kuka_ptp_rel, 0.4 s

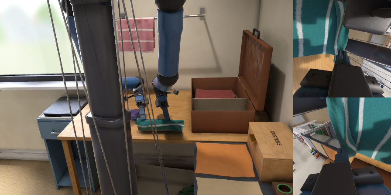R joints -29 13 60 -4 -114 -79, 318 -100 852, -54 -37 -76, 76 17 -63, 2. L joints -18 3 74 29 -104 -56, 290 35 851, -56 -32 -76, -76 -17 63, 4. Torso joints 830. Base. Camera -895 -507 1516, 85 37 -38, 37 -93 -8

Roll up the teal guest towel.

R: PTP_REL {A1 0.05, A2 -0.16, A3 0.15, A4 -0.03, A5 0.01, A6 -0.05}
R: GRIP(5.2)
L: PTP_REL {A1 -0.01, A2 -0.13, A3 0.10, A4 0.00, A5 0.03, A6 0.00}
L: GRIP(5.3)
